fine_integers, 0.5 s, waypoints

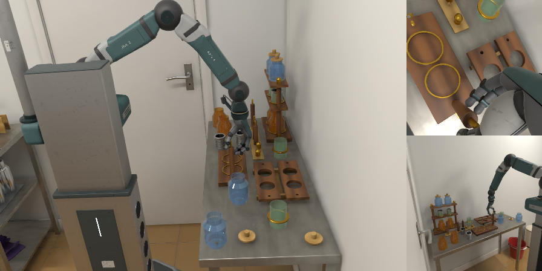R 107 -476 157, -21 56 -80, 28 -75 -60, 32, tips 13 23 124, 24 70 125, 5 70 124. Base. Camera -1188 -505 847, 90 9 -43, 6 -99 -9
10745,-47602,15709,-24649,-4461,1496,3245,1314,2262,12386,2426,7014,12538,508,6999,12416,0,0,0

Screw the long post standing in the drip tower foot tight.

10792,-47357,15727,-19122,-17631,5872,3316,1344,2320,12375,2426,7214,12538,557,7053,12464,-9,0,-6
